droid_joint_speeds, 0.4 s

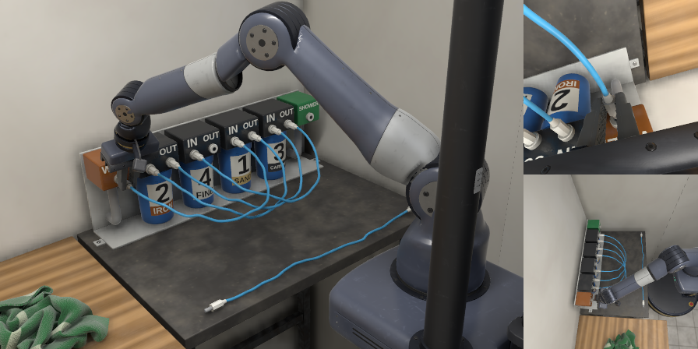R joints -26 58 53 -15 48 35, 687 264 973, 41 -1 -91, 1 100 -1, 14. Torso joints 554. Base. Camera -456 759 1557, 72 -54 -43, -62 -79 -4

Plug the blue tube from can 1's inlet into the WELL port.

[0.02, 0.07, -0.12, 0.00, 0.03, -0.03, 1.00, 0.000, 0.000, 0.000, 0.000]
